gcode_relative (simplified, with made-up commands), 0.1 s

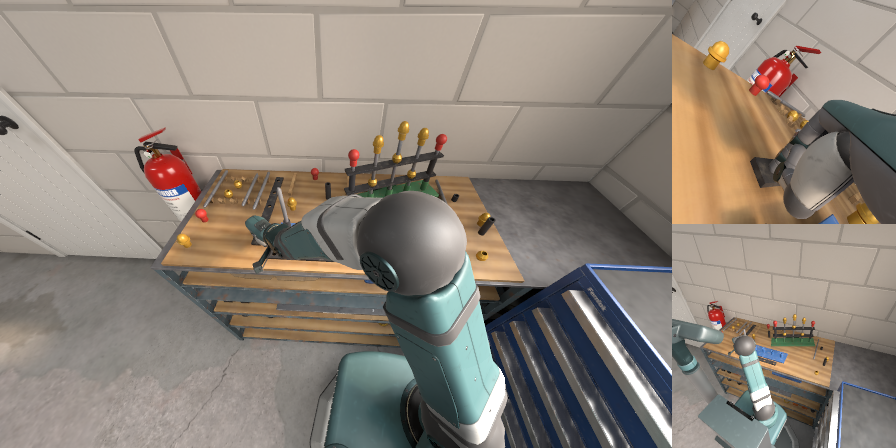R 389 529 29, 23 36 -91, 50 76 43, 0, tips 21 44 80, 17 47 124, 6 44 75. Base. Head 13 49. Camera 16 189 595, 64 14 -75, 22 -98 0

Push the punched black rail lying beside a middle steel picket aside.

G91 G1 X-2.6 Y5.3 Z0.1 A0.0 B-0.1 C0.7 S0.0
